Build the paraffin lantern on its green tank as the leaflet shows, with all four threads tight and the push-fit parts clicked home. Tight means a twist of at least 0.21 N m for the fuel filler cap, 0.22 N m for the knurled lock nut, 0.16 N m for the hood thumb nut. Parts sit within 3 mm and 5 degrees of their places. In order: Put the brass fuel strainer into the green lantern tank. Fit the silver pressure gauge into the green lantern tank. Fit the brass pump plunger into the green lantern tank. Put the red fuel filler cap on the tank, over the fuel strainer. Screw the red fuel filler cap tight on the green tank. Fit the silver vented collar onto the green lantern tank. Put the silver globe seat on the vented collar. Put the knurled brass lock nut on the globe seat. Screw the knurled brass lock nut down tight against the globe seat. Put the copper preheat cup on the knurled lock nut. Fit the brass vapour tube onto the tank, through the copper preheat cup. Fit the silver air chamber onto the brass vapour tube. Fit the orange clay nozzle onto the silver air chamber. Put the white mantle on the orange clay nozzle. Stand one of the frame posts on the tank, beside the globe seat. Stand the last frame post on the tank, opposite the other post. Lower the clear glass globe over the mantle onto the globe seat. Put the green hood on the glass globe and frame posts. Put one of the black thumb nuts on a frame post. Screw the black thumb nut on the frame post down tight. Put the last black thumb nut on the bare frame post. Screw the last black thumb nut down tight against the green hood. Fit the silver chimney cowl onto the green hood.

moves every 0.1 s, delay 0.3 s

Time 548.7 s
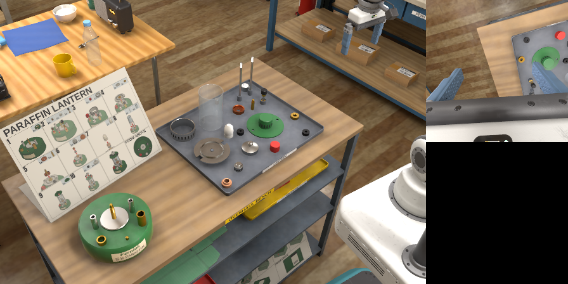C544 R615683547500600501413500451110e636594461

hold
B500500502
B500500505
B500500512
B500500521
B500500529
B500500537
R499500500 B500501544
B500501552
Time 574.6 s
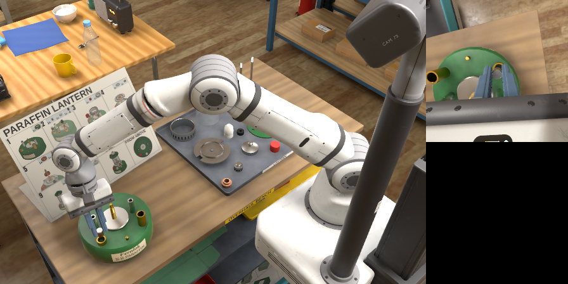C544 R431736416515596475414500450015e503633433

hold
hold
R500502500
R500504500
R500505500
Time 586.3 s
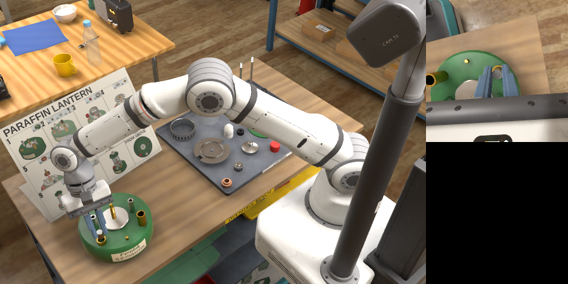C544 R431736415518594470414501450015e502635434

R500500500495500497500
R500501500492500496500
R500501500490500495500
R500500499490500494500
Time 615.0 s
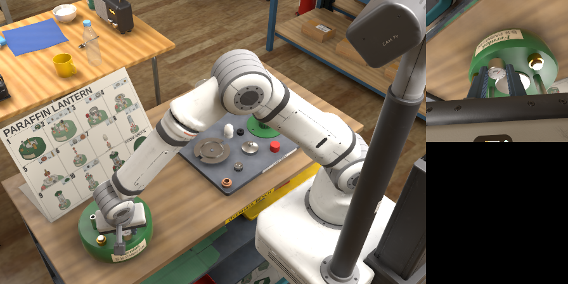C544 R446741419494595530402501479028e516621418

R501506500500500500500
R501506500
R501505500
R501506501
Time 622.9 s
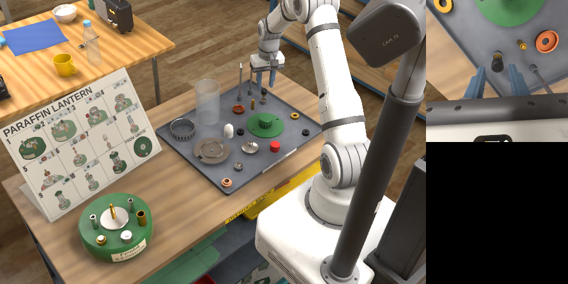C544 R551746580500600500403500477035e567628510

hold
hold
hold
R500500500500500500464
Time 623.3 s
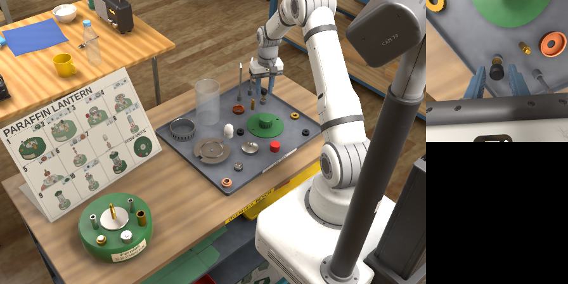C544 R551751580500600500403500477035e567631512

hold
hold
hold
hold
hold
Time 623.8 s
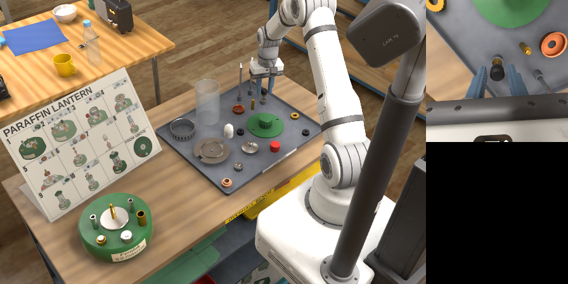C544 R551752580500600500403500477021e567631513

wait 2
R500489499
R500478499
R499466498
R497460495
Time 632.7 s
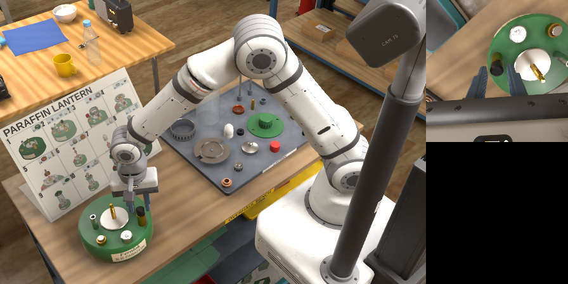C544 R455728431500600500401500487030e527610433

R525480522500492500500
R522494519500485500500
R525505522500481499500
R533510528500481499500
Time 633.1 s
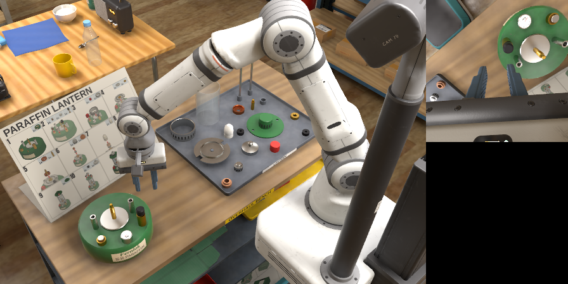C544 R463714438499600500402499482040e540602436

R539513533500482500500
R540515535500482500500
R540516535500482500500
R541516535500483500500
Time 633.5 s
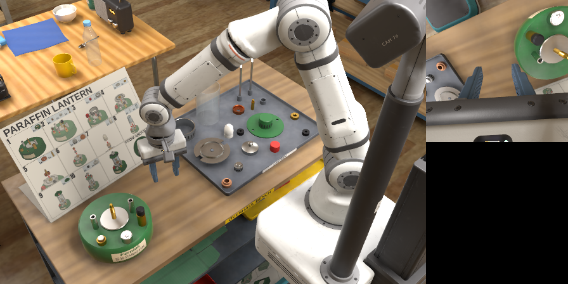C544 R476717449500600500410500456045e547599440

R541516535500483500500
R541516536501482499500
R540516536501482499500
R540516535500482500500
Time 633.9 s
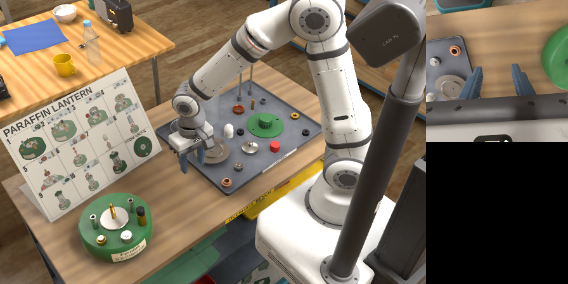C544 R493724464499600499424499435045e553597445

R541516535500482500500
R541516536501483500500
R540516536501483500500
R540516536501482500500
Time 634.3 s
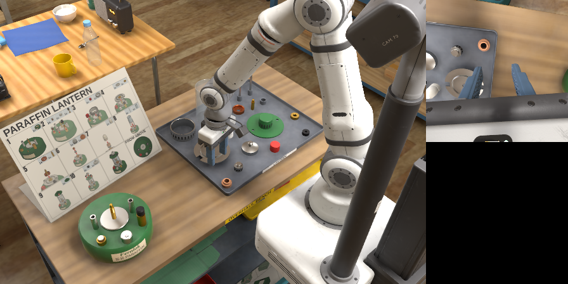C544 R512732481500600499446499416045e557597451

R540516536501482499500
R540516536501482499500
R540517536500482499500
R541516536500483500500
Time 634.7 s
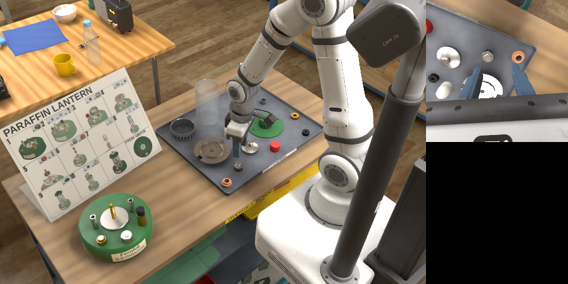C544 R527738494500600500466499406045e560598461

R540516537501483500500
R539516535501483500500
R532514529501485499500
R523512522500489499500
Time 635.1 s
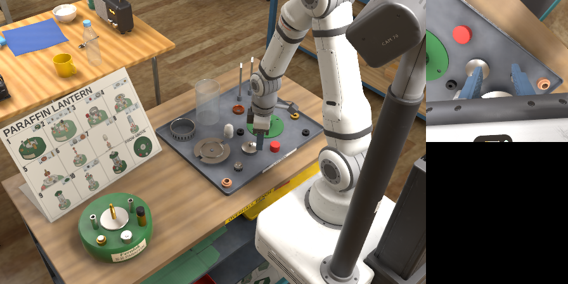C544 R546745510499600500494500400045e564602474

R513513512500494499500
R506514506501498500500
R501509502
hold
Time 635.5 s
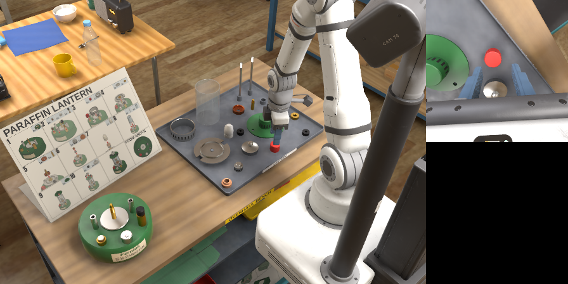C544 R555751518500600499508499400045e567606484

hold
hold
R500506501
R500511501
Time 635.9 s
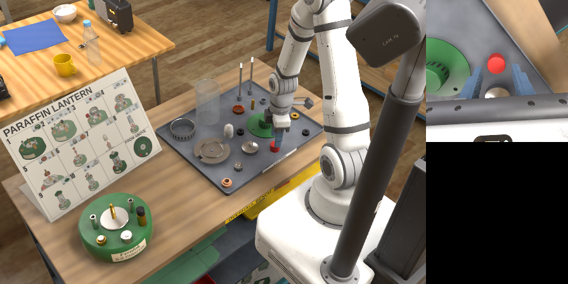C544 R555753518500600500508500400045e566607486

R500516501
R500517500
R501515500
R501510500
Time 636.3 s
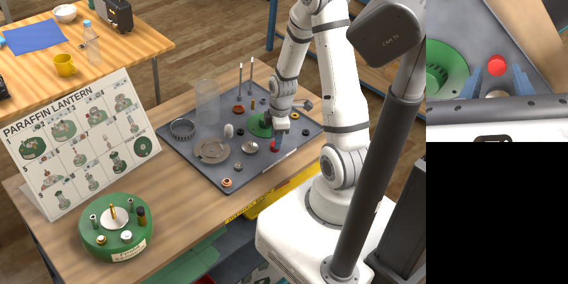C544 R555757519500600500508500400045e565610490

hold
hold
hold
R500500500500500500460
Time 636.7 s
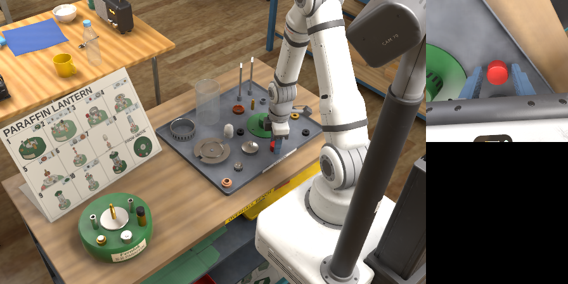C544 R555761519500600500508500400045e564613494

R500500500500500500460
R500500500500500500460
R500500500500500500460
R500500500500500500466
hold
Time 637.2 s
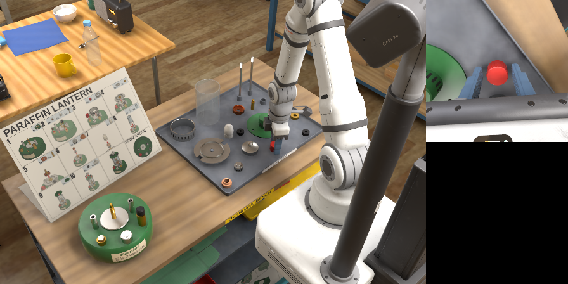C544 R555761519500600500508500400034e564613494

hold
hold
R499490499
R498478498
R494467495
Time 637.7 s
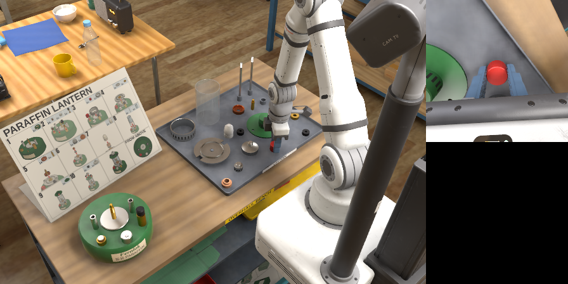C544 R555761519500600500508500400031e564613494

R489463491
R482467486499496500500
R478474481499492500500
R476483480500487500500
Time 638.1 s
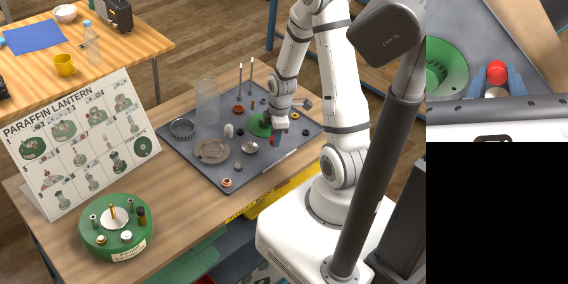C544 R553749517500600500508500400031e566605482

R475490479500483500500
R468493474499481500500
R461492469499481500500
R458491465500481501500
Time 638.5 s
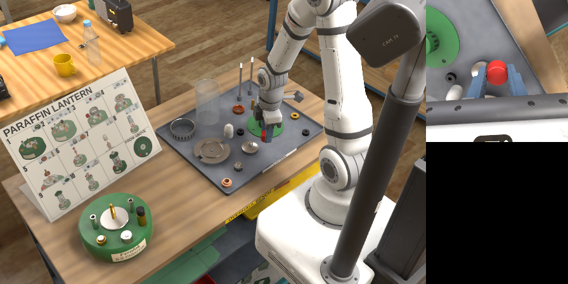C544 R543741508501600500525500403031e564600470

R457492464500481501500
R457492465499481501500
R456492465499481501500
R457491465499481501500
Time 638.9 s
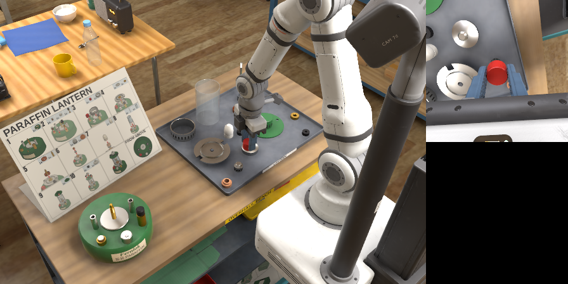C544 R526738494501600501551500414031e558599461

R457491465499481500500
R456492465499481500500
R456493465499480501500
R457492465499480501500
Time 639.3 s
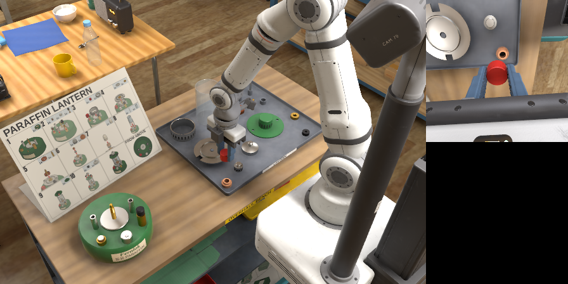C544 R505734478501600500575499433031e553599453

R457491465500481501500
R456492465500481500500
R456492465499481500500
R456492465499481501500
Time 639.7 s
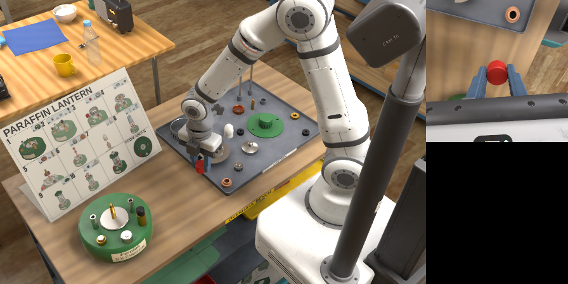C544 R487730463500600501590500457031e546600447

R456492465499481501500
R456492464499481501500
R456492465499481500500
R457492465500481500500
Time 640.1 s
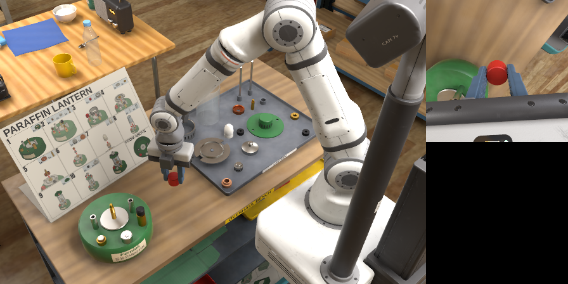C544 R469727448501600500599500484031e537604441

R457492465500481501500
R457492465499481501500
R459492467499481500500
R467495473499481500500
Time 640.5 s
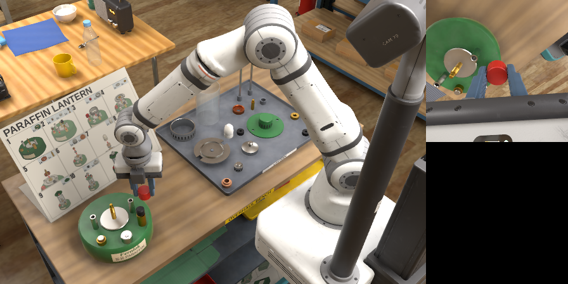C544 R451724434500600501599500511031e527609435

R475500479500482501500
R476508480500486501500
R475517479500491500500
R479527484
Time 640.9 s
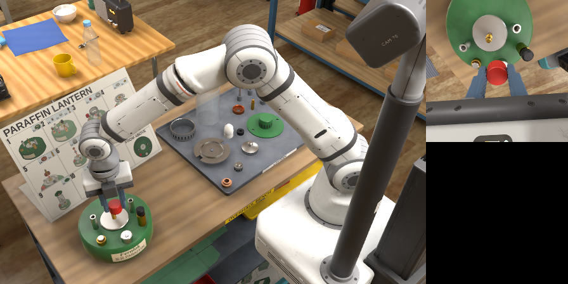C544 R439722424501600500594499535031e519616430

R488531490
R496526496
R499519499
R500510500
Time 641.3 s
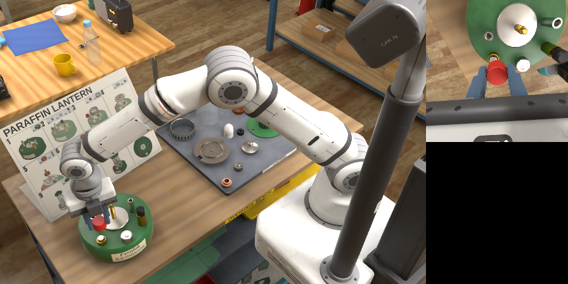C544 R430732417501600500591499542031e509626426

hold
hold
hold
hold
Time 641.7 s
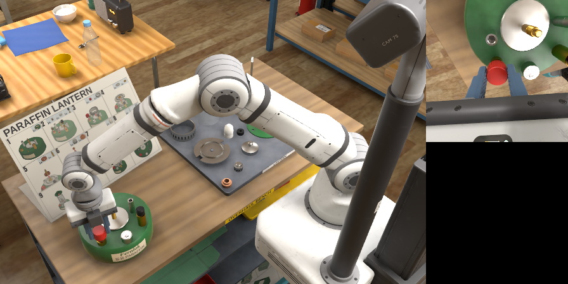C544 R430737417501600500591499542031e507628426

R500501500
R501503500
R501505499
R500506499
R500506500
R500505500
R500505500
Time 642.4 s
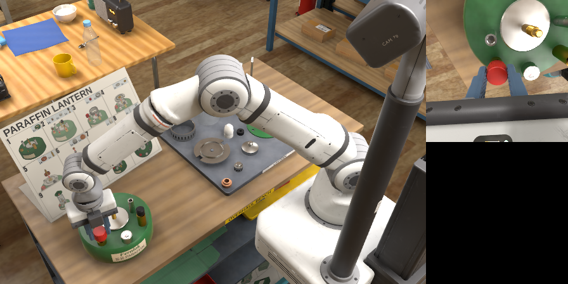C544 R430739416501600500591499542031e507629426

R500506500
R500506500
R501506500
R500505500
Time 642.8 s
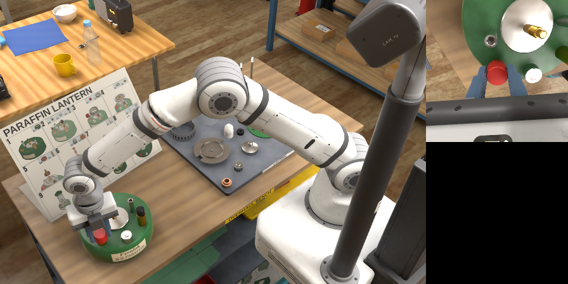C544 R430741416501600500591499542031e506630426

R501505500499500500500
R501505500
hold
R501505500500500500500
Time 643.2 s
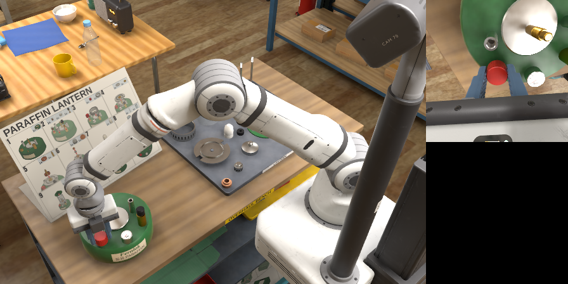C544 R430743416500600500591500542031e505631426

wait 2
R500505500500522500500
R500506500500544500500
R500506500500555500500
R500506500500556499500
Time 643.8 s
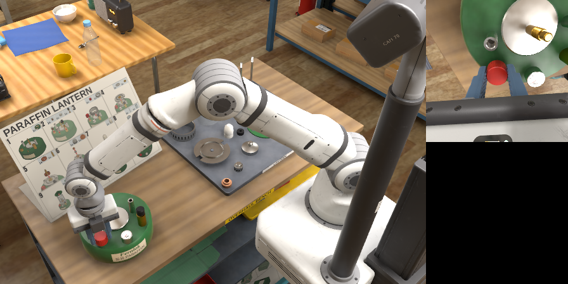C544 R430743416500600500592500540031e505631426

R500506500501556499500
R499506500501555499500
R499506500501555499500
R499506500500556500500
